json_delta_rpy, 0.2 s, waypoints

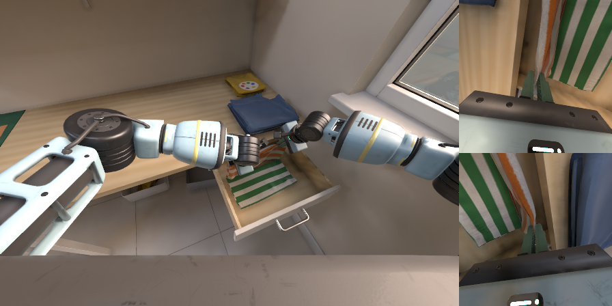R 636 -222 804, 44 18 -88, 82 33 47, 4. L 545 -30 800, 46 8 -88, -83 -32 -46, 9. Base. Head 0 52. Camera 190 0 1303, 62 0 -78, 0 -100 0

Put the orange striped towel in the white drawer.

{"right": {"position": {"x": -9.0, "y": -4.0, "z": -12.0}, "grip": 0.06}, "left": {"position": {"x": -9.0, "y": -4.0, "z": -11.0}, "rotation": {"roll": 0.0, "pitch": -0.1, "yaw": 0.0}, "grip": 0.05}}
